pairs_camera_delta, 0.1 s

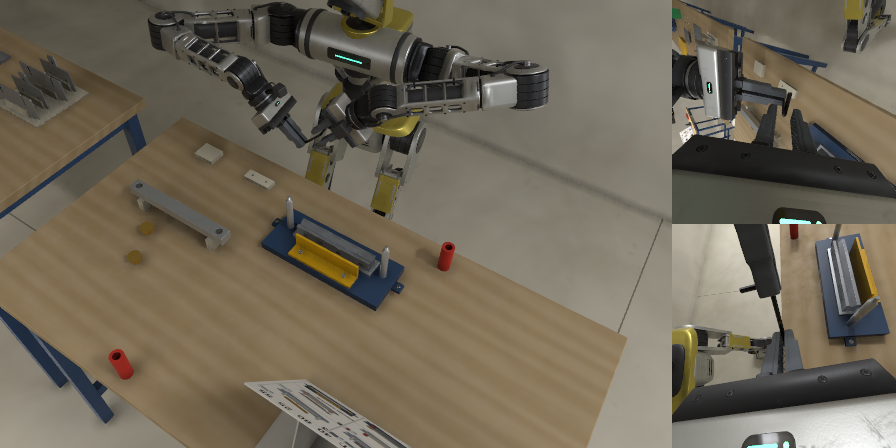R -86 -201 1414, 63 70 35, -43 69 -58, 4. L -35 -210 1367, -65 21 73, 62 70 35, 20. Base. Camera 1119, 1 -64 -77

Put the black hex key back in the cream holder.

R: position x=+0 y=+0 z=+0 grip=-4 | L: position x=+14 y=-5 z=-16 | base forward=+0 left=+0 turn_left=+0.0
